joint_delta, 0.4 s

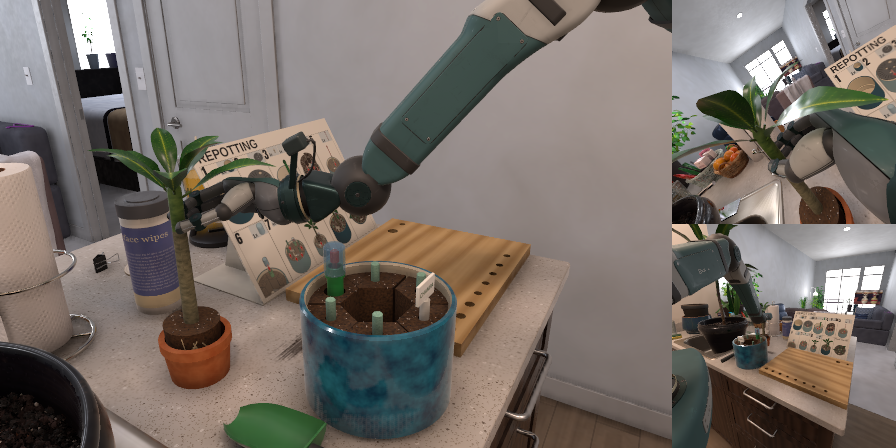R joints -51 57 81 -36 80, 532 646 1139, 1 96 -27, 100 -1 0, 12, tips 15 31 124, 24 59 125, 7 59 125. Torso joints 789. Base. Camera -84 759 1358, 82 -45 -36, -49 -87 -3

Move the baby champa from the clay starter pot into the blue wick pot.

R500481509508500488t502517494i498492497m499492496 B500500500
